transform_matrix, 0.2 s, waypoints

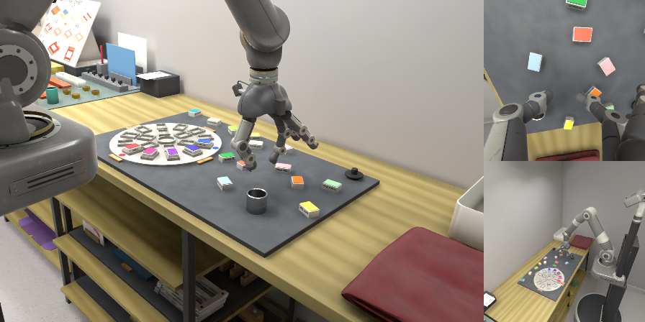R 529 -148 93, 6 -2 -100, 96 -28 6, 39, tips 0 -32 175, 30 125 157, 0 30 178, -30 124 157. Base. Camera -212 -668 492, 72 56 -41, 63 -78 4
matrix: 0.283 0.958 0.056 0.529 0.959 -0.282 -0.025 -0.148 -0.008 0.060 -0.998 0.093; gripper: 0.039; thumb: 0.000 -0.032 0.175; index: 0.030 0.125 0.157; middle: 0.000 0.030 0.178; ring: -0.030 0.124 0.157
base: 0.000 0.000 0.000

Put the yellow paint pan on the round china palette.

matrix: 0.324 0.945 0.053 0.523 0.946 -0.322 -0.035 -0.199 -0.016 0.062 -0.998 0.091; thumb: 0.000 -0.033 0.175; ring: -0.030 0.125 0.157
